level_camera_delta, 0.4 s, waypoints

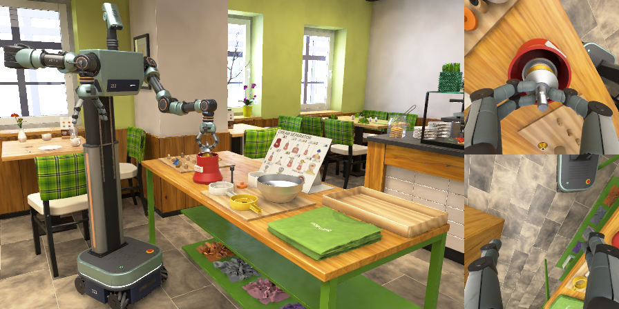R -617 175 1542, 0 100 0, 53 0 85, 126, tips 0 -75 146, 12 74 147, -12 74 147. L -134 378 1910, -4 100 0, -99 -4 16, 16, tips 0 17 130, 12 -16 131, -12 -15 130. Base. Camera 562, 0 21 98, 100 0 0

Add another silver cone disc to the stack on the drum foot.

R500500500 L501523501500500500485t500485490i500511494m500513492 B500500500
